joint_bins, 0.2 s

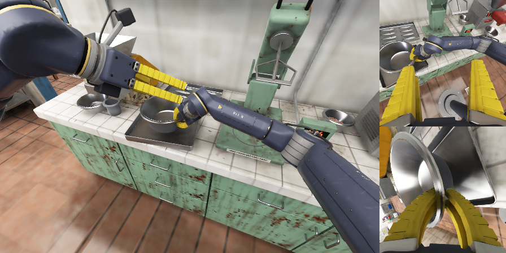R joints 68 11 -73 87 -152 77 -84, 701 123 99, 45 44 -78, -54 -55 -63, 4. L joints 85 47 -46 143 -129 99 35, 452 109 406, 54 -58 -62, -58 -78 23, 110. Camera 103 9 611, 74 8 -67, 10 -99 0

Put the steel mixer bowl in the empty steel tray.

122 122 125 117 125 120 129 0 128 128 128 128 128 128 128 255
